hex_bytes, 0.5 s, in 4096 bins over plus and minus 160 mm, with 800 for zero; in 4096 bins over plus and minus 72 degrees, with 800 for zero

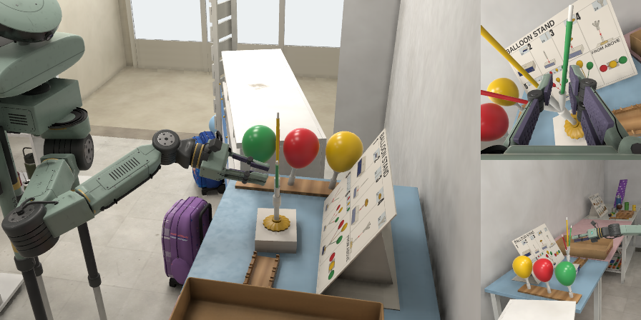R 40 645 1100, 96 25 -10, -22 49 -85, 24. Base. Camera 877, -1 48 87, 100 2 0

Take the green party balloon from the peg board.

8AF45F56F7697F56FFCDD800800800
